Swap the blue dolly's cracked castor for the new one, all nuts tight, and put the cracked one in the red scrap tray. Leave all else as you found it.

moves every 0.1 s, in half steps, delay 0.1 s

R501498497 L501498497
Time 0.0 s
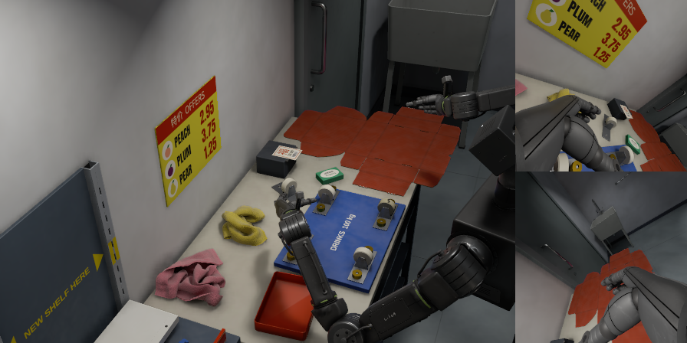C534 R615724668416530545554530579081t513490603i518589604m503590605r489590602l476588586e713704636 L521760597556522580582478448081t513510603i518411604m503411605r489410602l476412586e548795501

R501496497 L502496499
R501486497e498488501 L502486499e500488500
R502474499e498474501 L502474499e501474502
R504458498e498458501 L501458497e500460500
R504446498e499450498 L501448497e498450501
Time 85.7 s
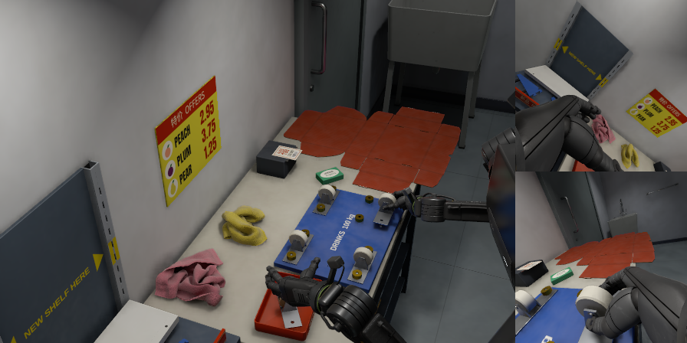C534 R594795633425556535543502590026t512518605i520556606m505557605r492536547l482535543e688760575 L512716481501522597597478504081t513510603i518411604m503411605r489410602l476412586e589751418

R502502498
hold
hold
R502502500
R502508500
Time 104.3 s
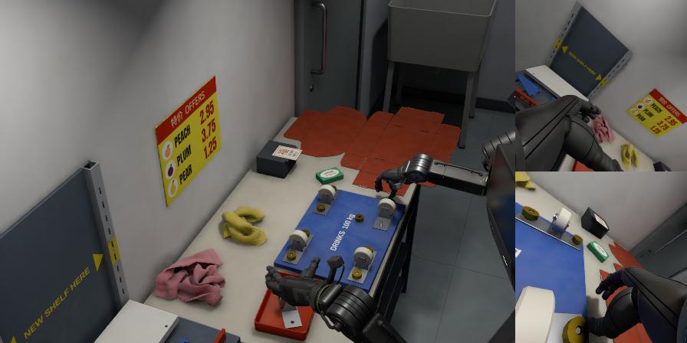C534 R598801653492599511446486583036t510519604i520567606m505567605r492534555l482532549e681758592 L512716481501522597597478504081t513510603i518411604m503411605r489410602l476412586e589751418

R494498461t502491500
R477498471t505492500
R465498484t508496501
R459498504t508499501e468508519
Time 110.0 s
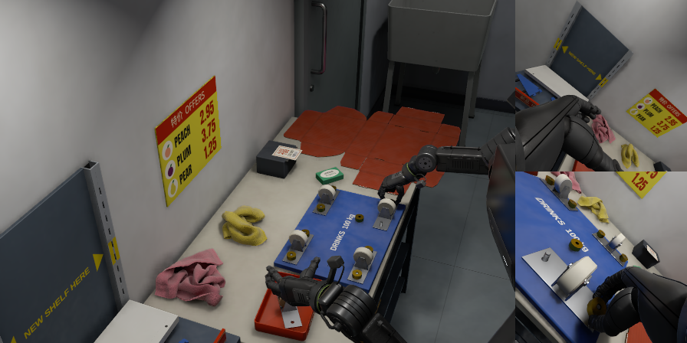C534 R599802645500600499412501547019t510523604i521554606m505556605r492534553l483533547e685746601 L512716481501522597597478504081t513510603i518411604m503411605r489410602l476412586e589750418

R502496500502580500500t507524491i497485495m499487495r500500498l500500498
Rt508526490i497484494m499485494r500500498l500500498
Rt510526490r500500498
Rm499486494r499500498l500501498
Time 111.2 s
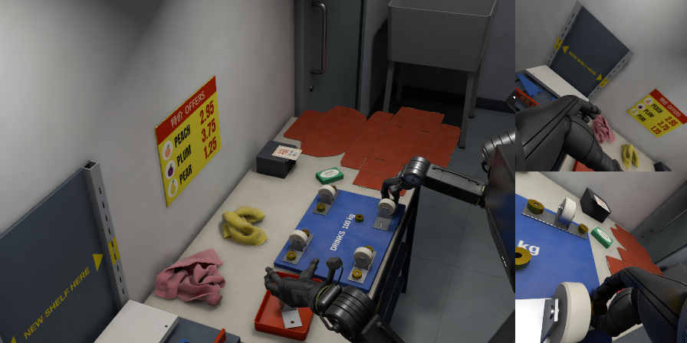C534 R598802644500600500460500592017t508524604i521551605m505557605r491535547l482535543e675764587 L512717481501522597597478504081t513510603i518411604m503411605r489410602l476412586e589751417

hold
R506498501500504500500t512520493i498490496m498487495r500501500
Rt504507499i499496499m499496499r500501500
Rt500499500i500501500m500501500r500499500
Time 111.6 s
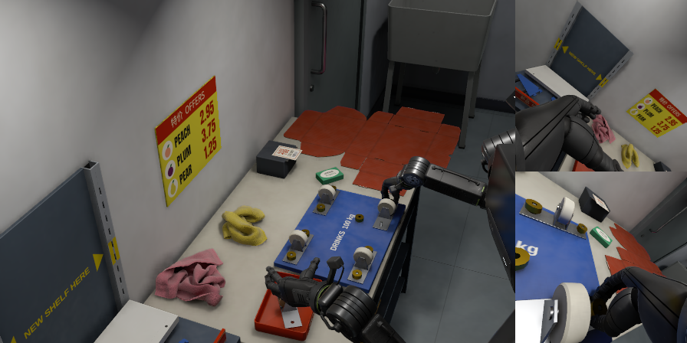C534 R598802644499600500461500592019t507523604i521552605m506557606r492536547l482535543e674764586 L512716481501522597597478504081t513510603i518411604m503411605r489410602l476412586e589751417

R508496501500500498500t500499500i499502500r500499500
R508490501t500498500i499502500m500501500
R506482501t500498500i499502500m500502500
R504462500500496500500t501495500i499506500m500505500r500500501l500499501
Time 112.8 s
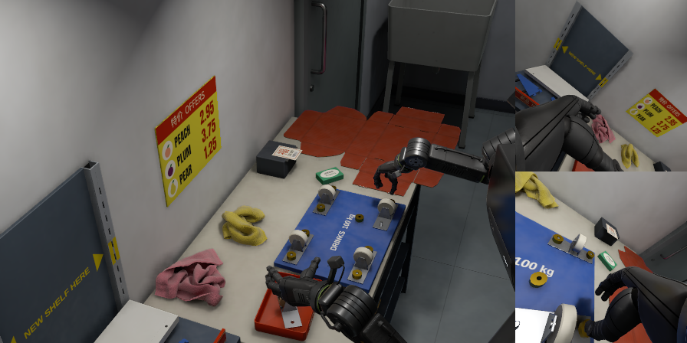C534 R589785639501600501432500573038t512514604i520564605m505564605r492534554l482532549e678751602 L512716481501522597597478504081t513510603i518411604m503411605r489410602l476412586e589751418

R442498462498458502500
R444498464498456502500
R444500464500456500500r500500501l500501501
R445502466500456500500
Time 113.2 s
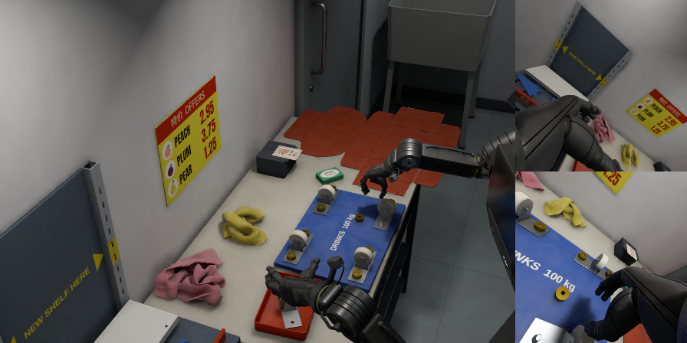C534 R580785633500600500417500556038t512514604i520564605m505564605r492534555l482532549e673749608 L512716481501522597597478504081t513510603i518411604m503411605r489410602l476412586e589750418

R451506467500458502500
R461512474500462502500
R472518481500466502500
R483520488500474500500
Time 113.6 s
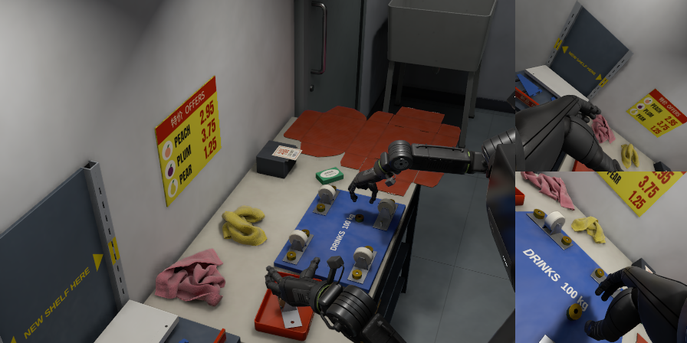C534 R572787628500600501406500535038t512514604i520564605m505564605r492534556l482533550e669746612 L512716481501522597597478504081t513510603i518411604m503411605r489410602l476412586e589750418

R493518493498482500500
R498510498500490502500
hold
hold
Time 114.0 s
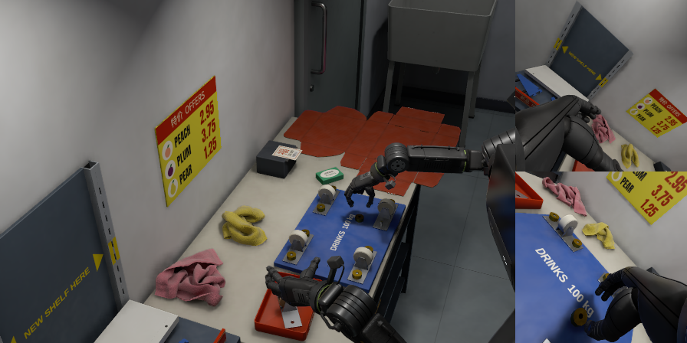C534 R571790628500600500404500527038t512514604i520564605m505564605r492534556l482533550e668745613 L512716481501522597597478504081t513510603i518411604m503411605r489410602l476412586e589750418

R502498498500500500500
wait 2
R502502498500494500500
R502506498500488500500
R504514498500476500500
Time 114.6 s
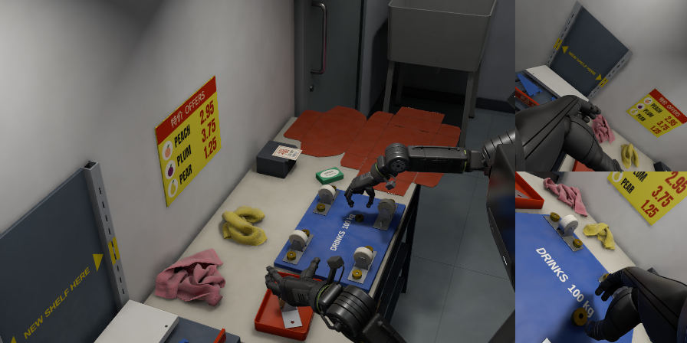C534 R571790628500600500403500525038t512514604i520564605m505564605r492534556l482533550e668744614 L512716481501522597597478504081t513510603i518411604m503411605r489410602l476412586e589750418

R504522498500468500500
R504530500500464500500
R504534500500466500500
R502540500500474500500
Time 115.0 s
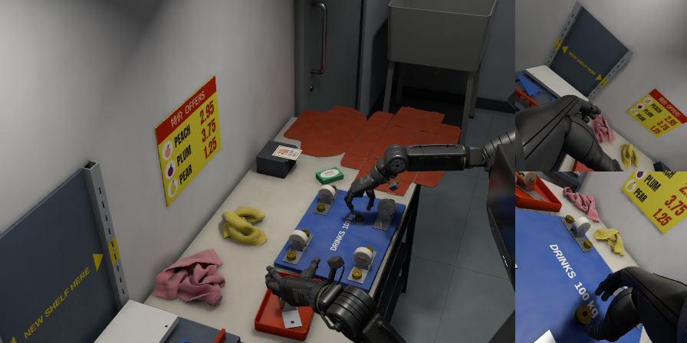C534 R571795627500600500400500506038t512514604i520564605m505564605r492534556l482533550e667741617 L512716481501522597597478504081t513510603i518411604m503411605r489410602l476412586e589750418

R502542498500484500500
R502536498
R502526498
R502514498
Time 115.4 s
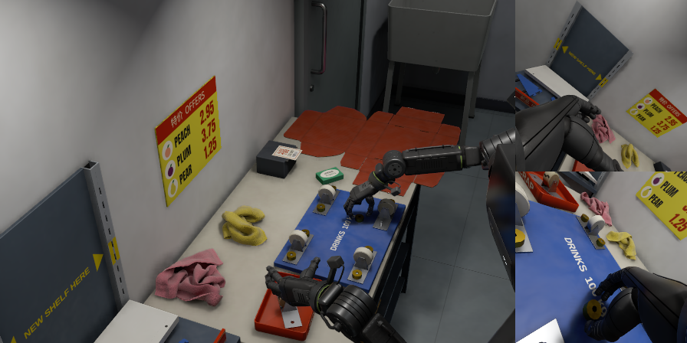C534 R571802628500600500400500497038t512514604i520564605m505564605r492534556l482533550e666741617 L512716481501522597597478504081t513510603i518411604m503411605r489410602l476412586e589750418

hold
hold
hold
Rt501502500i500497500m500497500
R502498500500502500500t501505500i500495500m500495500
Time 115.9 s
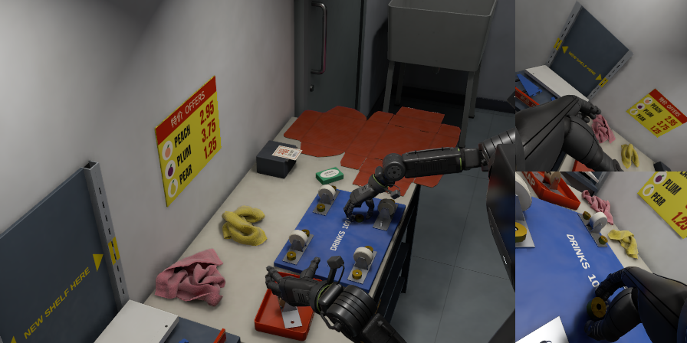C534 R571803628500600500400500497036t512514604i520563605m505563605r492534556l482533550e665742617 L512716481501522597597478504081t513510603i518411604m503411605r489410602l476412586e589750418

Rm500495500
R502498500500500500500t500504500i500495500m500495500
Rt500503500i500495500m500495500
Rt500503500i500495500m500495500
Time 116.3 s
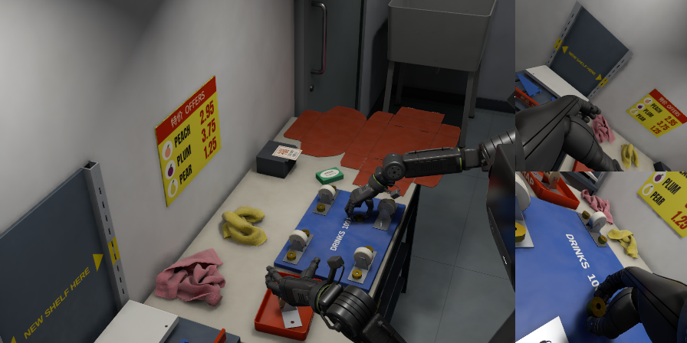C534 R571803628500600500400500497025t513519604i520557605m505557605r492534556l482533550e665742617 L512716481501522597597478504081t513510603i518411604m503411605r489410602l476412586e589750418

Rt500503500i500495500m500495500
Rt500499500i499500500m500499500
Rt500505499i499498499m500499499r500500499
R500498498500498502500t501511498i499496499m500497498r500500497l500500498
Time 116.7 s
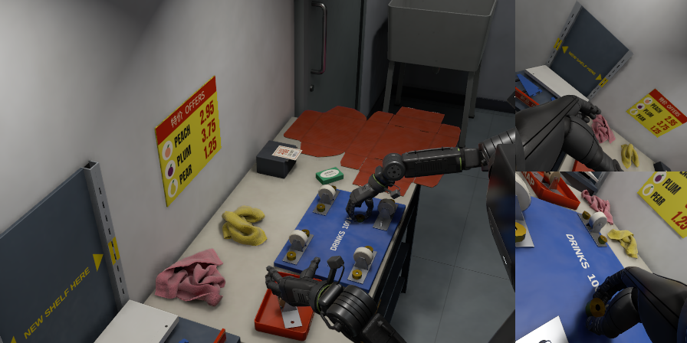C534 R571803628500600500400501497023t513519604i520555605m505555605r492534555l482533550e665742617 L512716481501522597597478504081t513510603i518411604m503411605r489410602l476412586e589750418

R500492498500496502500t501514497i499494499m500495498l501500498
R502486498500490500500i499494498l501500498
R504476496500482500500t501513497i499492498m499493498r500500498l501500498
R507468495500474500500r500500498
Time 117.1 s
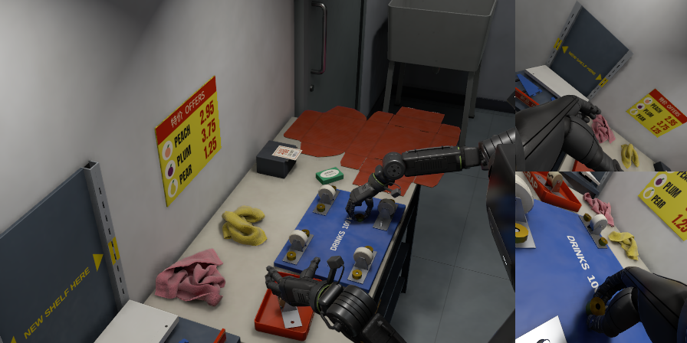C534 R571801628500600500401500490020t513522604i520555605m505554605r492534552l483533547e665740618 L512716481501522597597478504081t513510603i518411604m503411605r489410602l476412586e589750418

R513468489500466500500r500500498l500500498
R522470486500460500500m500494498r500500498l500500498
R530476483500456500500
R534480480500454500500r500500498l500500498
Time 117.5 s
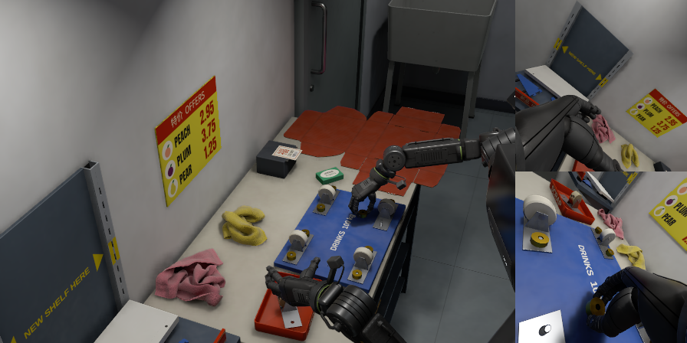C534 R574796626500600500405500470020t513521604i520555606m505553605r492534550l482533545e667736620 L512716481501522597597478504081t513510603i518411604m503411605r489410602l476412586e589751418

R539486478498454500500
R541490476498454500500
R539492476498456500500r500501499l500501499
R537496478500458500500
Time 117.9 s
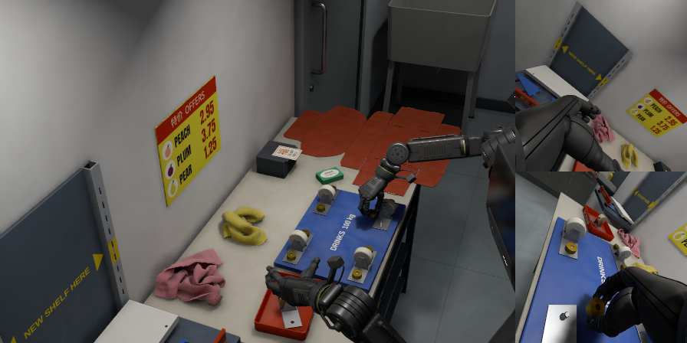C534 R582794622500600500418500442020t513521604i520554606m505553605r492534548l482534543e669734620 L512716481501522597597478504081t513510603i518411604m503411605r489410602l476412586e589751418

R528496483500466500500
R522498486500476500500
R513498493500486500500t500513497r499501499l500501499
hold
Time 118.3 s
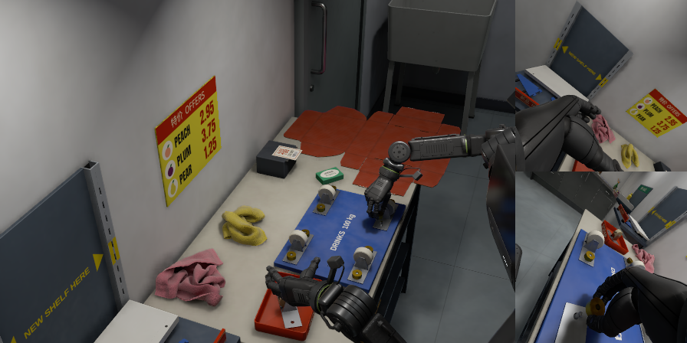C534 R585794620500600500427500431020t512521604i520554605m505553605r492535547l482535543e670734620 L512716481501522597597478504081t513510603i518411604m503411605r489410602l476412586e589750418

hold
R502498498
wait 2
R504500498
R506504499
R510508499
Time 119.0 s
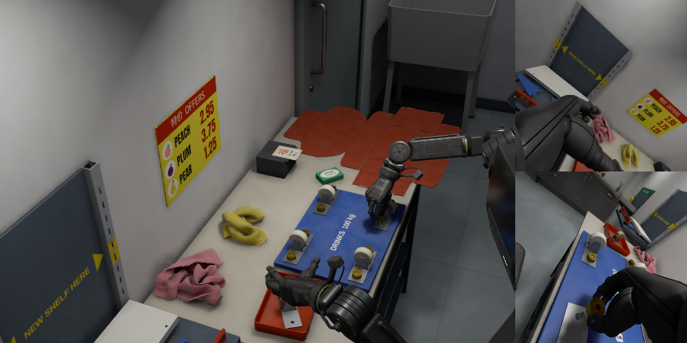C534 R585795620500600500428500431020t512521604i520554605m505553605r491535547l482535542e670734620 L512716481501522597597478504081t513510603i518411604m503411605r489410602l476412586e589750418

R512510499
R510512499
R508512499
R504512498
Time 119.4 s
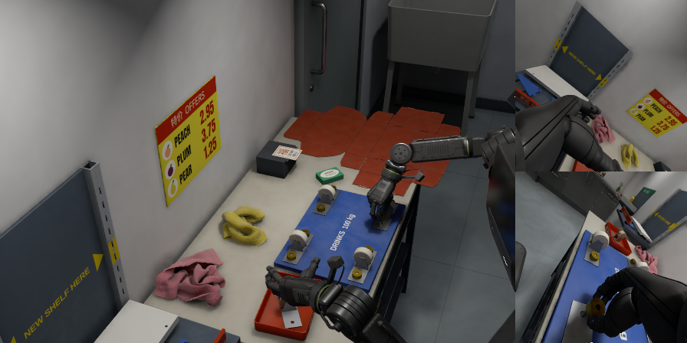C534 R587797620500600500428500431020t512521604i520554605m505553605r491535547l482535542e671735619 L512716481501522597597478504081t513510603i518411604m503411605r489410602l476412586e589750418

R502512498
R502510498
hold
R502502498
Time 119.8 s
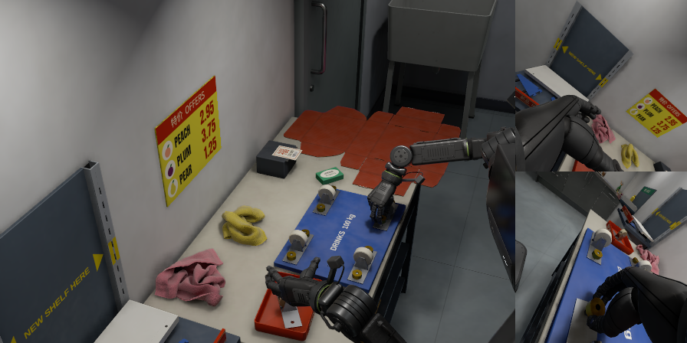C534 R587799620500600500428500431020t512521604i520554605m505553605r491535547l482535542e671736619 L512716481501522597597478504081t513510603i518411604m503411605r489410602l476412586e589750418

Rt502514496r500501500
hold
hold
R500500498e497494506
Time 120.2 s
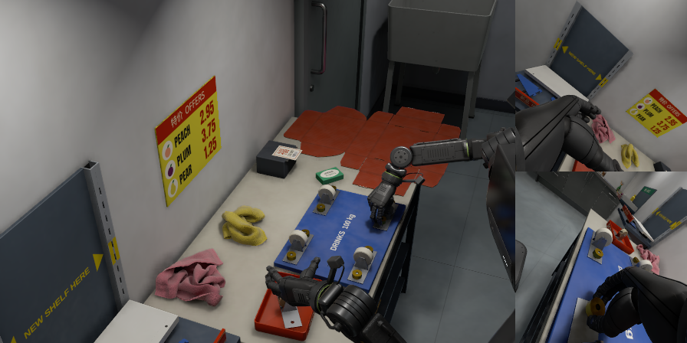C534 R587799620500600500428500431020t512522604i520554606m505554605r491536547l482535542e671736619 L512716481501522597597478504081t513510603i518411604m503411605r489410602l476412586e589750418

R502504498
R502508498
R502508498500506500500
R502504498500530500500
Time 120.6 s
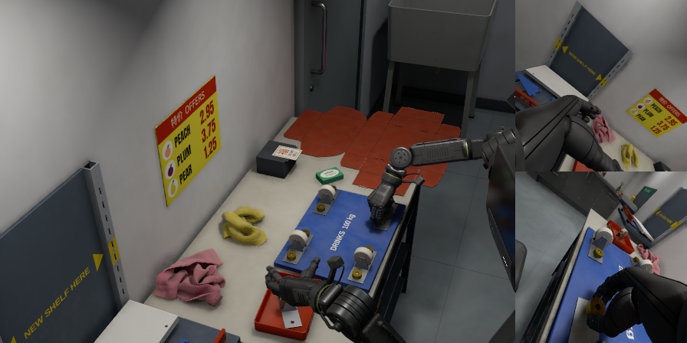C534 R587800620500600500428500431020t512522604i520554606m505554605r491536547l482535542e670736619 L512716481501522597597478504081t513510603i518411604m503411605r489410602l476412586e589751418

R502502498500560500500
R502500498500582500500
R502500498500584500500
R502500498500560502500
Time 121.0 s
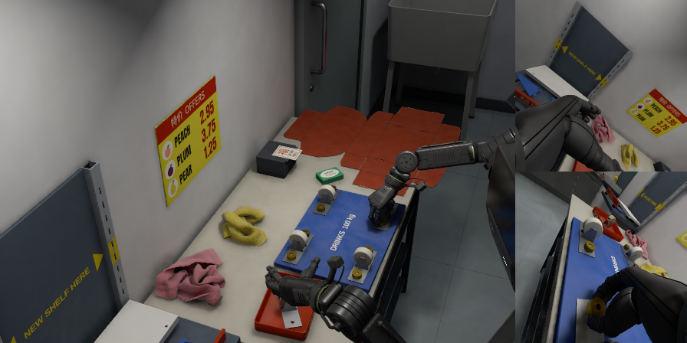C534 R587801620500600500408500460020t512522604i520554606m505554605r491536547l482535542e677737615 L512716481501522597597478504081t513510603i518411604m503411605r489410602l476412586e589751418

R502498498500532502500
hold
hold
hold
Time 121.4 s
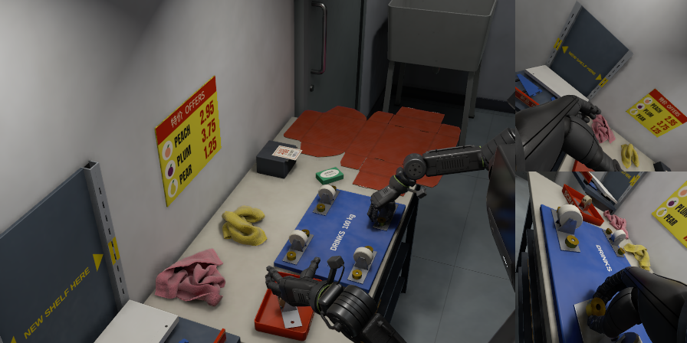C534 R587801620500600499402500479020t512522604i520554605m505554605r491536547l482535542e680738613 L512716481501522597597478504081t513510603i518411604m503411605r489410602l476412586e589751418

R502500498t502510498i499494499m500495499
R501500494500502500500t501503499i500498499m500498499
R488498479499502506500t500499500i500501500m500501500
R476494465499500514500t500499500
R464492464496498520500t501500500i500503500m500503500
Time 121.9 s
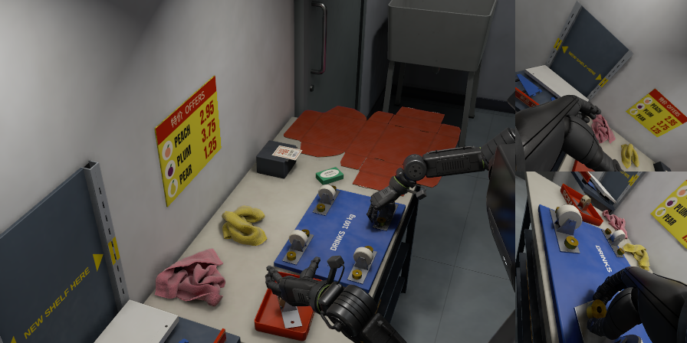C534 R585801618497600499402497480028t510514605i520555605m505554605r491536547l482535542e680739612 L512716481501523597597478504081t513510603i518411604m503411605r489410602l476412586e589751418

R458494475496498522500t501503499i500503500m500503500
R454496493t499502499i500507500m500507500r500499501l500500501
R459498510499500510500t497497499i500511500m500511500r500500503l500499503
R471498525t497494500r500499503l500498505
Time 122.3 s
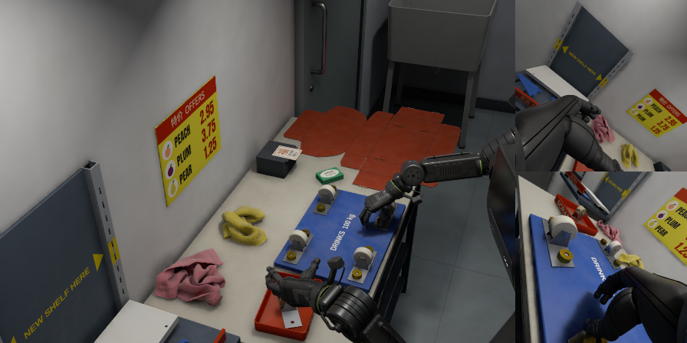C534 R578800615488599497403487480036t514514604i520562606m505562605r491535548l481535544e676742611 L512716481501522597597478504081t513510603i518411604m503411605r489410602l476412586e589751418

R487498531t497494500r500497504l500499503
R507500533r500498503
R523500529t497494500r500499503l501500501
R536500520t497493500
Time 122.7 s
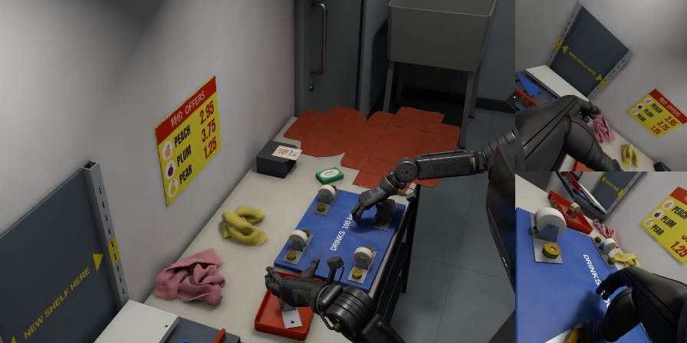C534 R576800620486599497403486480039t511515604i520567605m505567605r492533553l482533547e675742613 L512716481501522597597478504081t513510603i518411604m503411605r489410602l476412586e589751417

R543500509t499490501r500500502l500500501
R543502493t502489501l500500501
R535500478t504491500l500500501
R518500468t505495500r500501501l500500501
